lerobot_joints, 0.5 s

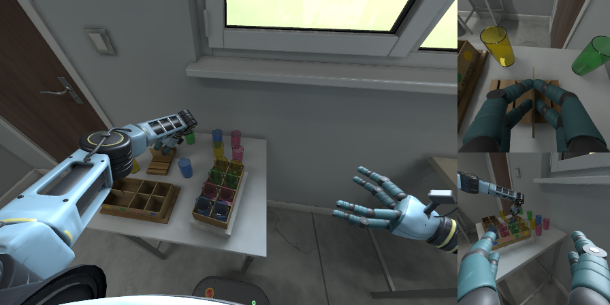R joints -25 18 40 135 -78 79 -144, 370 -248 264, 57 79 -22, 81 -58 -2, 112, tips 19 -66 131, 19 66 131, -19 66 131, -19 -66 131. L joints 75 23 -101 41 -125 88 32, 590 405 72, -5 68 -73, 100 9 1, 0, tips 19 6 131, 19 -7 131, -19 -8 131, -19 7 131. Torso joints 751. Base. Camera 130 12 628, 65 11 -75, 16 -99 0
{"right_j1.pos": -24.7, "right_j2.pos": 17.9, "right_j3.pos": 40.2, "right_j4.pos": 135.0, "right_j5.pos": -77.8, "right_j6.pos": 79.3, "right_j7.pos": -143.8, "right_grip.pos": 100, "right_thumb_x.pos": 18.6, "right_thumb_y.pos": -65.9, "right_thumb_z.pos": 131.2, "right_index_x.pos": 18.6, "right_index_y.pos": 65.7, "right_index_z.pos": 131.2, "right_middle_x.pos": -18.6, "right_middle_y.pos": 65.7, "right_middle_z.pos": 131.2, "right_ring_x.pos": -18.6, "right_ring_y.pos": -65.7, "right_ring_z.pos": 131.2, "left_j1.pos": 74.9, "left_j2.pos": 22.9, "left_j3.pos": -101.3, "left_j4.pos": 40.6, "left_j5.pos": -125.1, "left_j6.pos": 88.5, "left_j7.pos": 31.7, "left_grip.pos": 0, "left_thumb_x.pos": 18.6, "left_thumb_y.pos": 5.7, "left_thumb_z.pos": 130.7, "left_index_x.pos": 18.6, "left_index_y.pos": -7.2, "left_index_z.pos": 130.7, "left_middle_x.pos": -18.6, "left_middle_y.pos": -8.0, "left_middle_z.pos": 131.2, "left_ring_x.pos": -18.6, "left_ring_y.pos": 7.4, "left_ring_z.pos": 131.4, "t1.pos": 750.7, "forward.pos": 0.0, "left.pos": 0.0, "turn_left.pos": 0.0}

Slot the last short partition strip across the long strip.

{"right_j1.pos": -24.8, "right_j2.pos": 17.8, "right_j3.pos": 40.3, "right_j4.pos": 135.1, "right_j5.pos": -77.8, "right_j6.pos": 79.3, "right_j7.pos": -143.8, "right_grip.pos": 100, "right_thumb_x.pos": 18.6, "right_thumb_y.pos": -65.8, "right_thumb_z.pos": 131.2, "right_index_x.pos": 18.6, "right_index_y.pos": 65.7, "right_index_z.pos": 131.2, "right_middle_x.pos": -18.6, "right_middle_y.pos": 65.7, "right_middle_z.pos": 131.2, "right_ring_x.pos": -18.6, "right_ring_y.pos": -65.7, "right_ring_z.pos": 131.2, "left_j1.pos": 82.4, "left_j2.pos": 34.4, "left_j3.pos": -101.2, "left_j4.pos": 61.8, "left_j5.pos": -125.3, "left_j6.pos": 95.9, "left_j7.pos": 32.8, "left_grip.pos": 0, "left_thumb_x.pos": 18.6, "left_thumb_y.pos": 3.3, "left_thumb_z.pos": 129.4, "left_index_x.pos": 18.6, "left_index_y.pos": -3.8, "left_index_z.pos": 128.6, "left_middle_x.pos": -18.6, "left_middle_y.pos": -3.8, "left_middle_z.pos": 128.8, "left_ring_x.pos": -18.6, "left_ring_y.pos": 3.1, "left_ring_z.pos": 129.1, "t1.pos": 750.8, "forward.pos": 0.0, "left.pos": 0.1, "turn_left.pos": 0.0}
